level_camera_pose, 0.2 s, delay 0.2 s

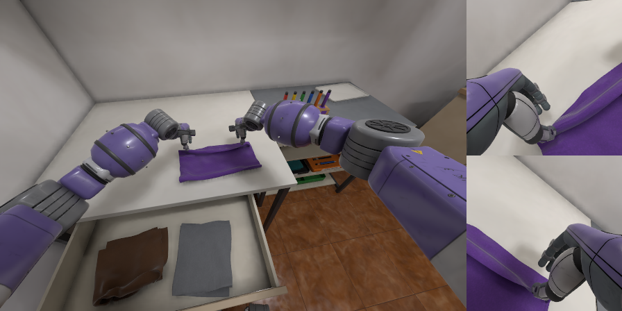R 32 469 512, -1 100 4, -25 -4 97, 27, tips 15 24 124, 21 66 125, 4 66 125, -13 70 122. L -195 469 474, 0 100 4, 4 4 -100, 28, tips 15 -26 125, 21 -68 125, 4 -70 125, -13 -69 121. Base. Head 0 49. Camera 1330, 0 75 66, 100 0 0
R508617378499600504475496597027t500500500i500500500m500500500r500500500 L451617369500600504504504400028t500500500i500500500m500500500r500500500 B500500500 E500500

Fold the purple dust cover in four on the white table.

R504615376500600502473498596019t500507500i500496500m500498500r500495500 L456615368500600502503502400014t500493499i500504500m500504500r500504500
